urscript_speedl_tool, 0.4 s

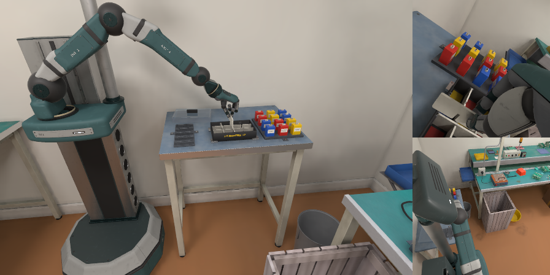R 100 401 914, 8 99 15, 100 -8 1, 0, tips 16 39 124, 16 52 126, 6 45 64. Base. Camera 497, -2 49 87, 100 3 0

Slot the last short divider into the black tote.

speedl(in_tool([0.004, -0.001, -0.001, 0.00, 0.00, 0.00]), a=5)
rq_move(255)
set_thumb([0.000, 0.000, 0.000])
set_index([0.000, 0.000, 0.000])
set_middle([0.000, 0.000, 0.000])
set_base([-0.071, 0.002, -0.133])
